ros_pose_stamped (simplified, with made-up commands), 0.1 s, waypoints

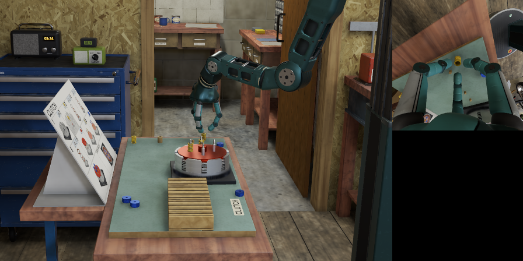R 440 -261 64, 0 1 -100, -61 79 0, 28, tips 0 -22 152, 19 11 152, -20 11 153. Base. Camera 440 1655 597, 1 -96 -27, -100 -2 2
pose: {position: {x: 0.4400, y: -0.2608, z: 0.0643}, orientation: {x: -0.321, y: 0.947, z: 0.002, w: 0.002}}
gripper: {position: 0.0281}
thumb: {thumb_x: 0.0000, thumb_y: -0.0222, thumb_z: 0.1525}
index: {index_x: 0.0191, index_y: 0.0111, index_z: 0.1521}
middle: {middle_x: -0.0197, middle_y: 0.0114, middle_z: 0.1528}
base: {forward: 0.0000, left: 0.0000, turn_left: 0.000}

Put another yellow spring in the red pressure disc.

pose: {position: {x: 0.4400, y: -0.2609, z: 0.0482}, orientation: {x: -0.321, y: 0.947, z: 0.002, w: 0.002}}
gripper: {position: 0.0250}
thumb: {thumb_x: 0.0000, thumb_y: -0.0192, thumb_z: 0.1525}
index: {index_x: 0.0171, index_y: 0.0100, index_z: 0.1531}
middle: {middle_x: -0.0167, middle_y: 0.0094, middle_z: 0.1528}
base: {forward: 0.0003, left: 0.0000, turn_left: 0.000}
